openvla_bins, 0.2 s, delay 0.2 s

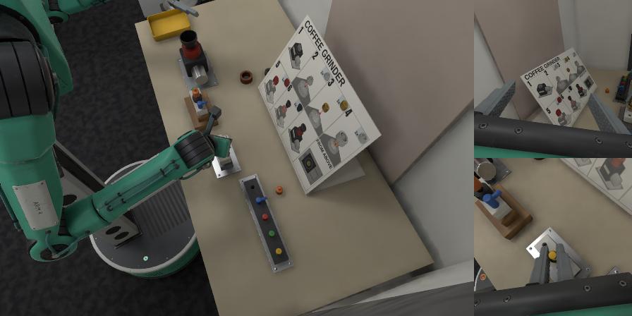R -53 -52 970, 22 -16 96, 96 21 -18, 11. L -87 -452 919, 83 51 -23, -52 85 2, 110. Base. Camera 944, -6 -44 -90

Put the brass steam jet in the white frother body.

128 130 132 128 128 128 0 128 128 128 128 128 128 255 128 128 128
